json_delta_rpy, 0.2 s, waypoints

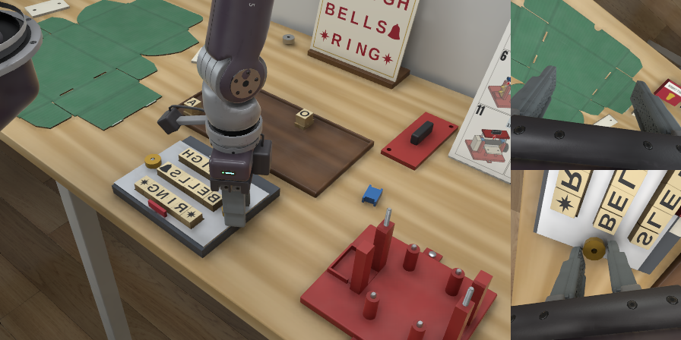R 244 -366 836, 0 0 -100, 99 17 0, 30. L 459 198 1052, 0 0 -100, 0 100 0, 94. Base. Camera -277 -563 1396, 71 23 -66, 30 -95 -1

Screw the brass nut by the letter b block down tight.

{"right": {"position": {"x": 2.7, "y": 0.4, "z": 0.1}, "rotation": {"roll": 0.1, "pitch": 0.1, "yaw": 15.5}}, "left": {"position": {"x": -0.1, "y": 0.0, "z": 0.0}}}
